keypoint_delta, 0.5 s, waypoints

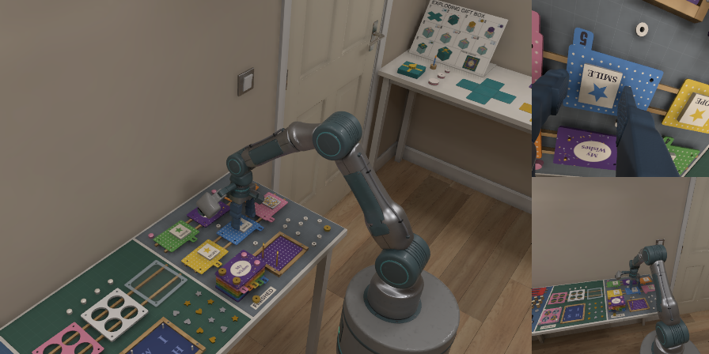R -47 1308 1437, -6 100 -7, -61 -9 -79, 64. Base. Camera 2148, 2 61 79, 100 -4 0

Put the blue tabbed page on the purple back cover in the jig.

R502517501496499495505501506 B500500500
